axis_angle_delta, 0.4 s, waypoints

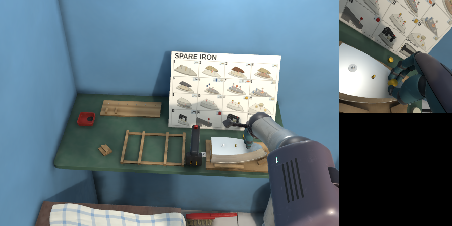R 390 -272 920, 1 1 -100, 62 -78 0, 9, tips 15 35 123, 24 59 125, 5 59 125, -10 43 56, -22 42 51. Base. Camera -203 623 2014, 56 -48 -67, -66 -75 0

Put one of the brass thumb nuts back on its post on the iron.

position: 0.0 -0.2 0.1; rotation: 0.00 0.00 -1.00 35.5; gripper: 0.0; thumb: 0.1 1.0 -0.3; index: -0.2 -0.6 -0.2; middle: 0.0 -0.7 -0.3; ring: 0.0 0.0 0.0; little: 0.0 0.0 0.0
base: 0.0 0.0 0.0
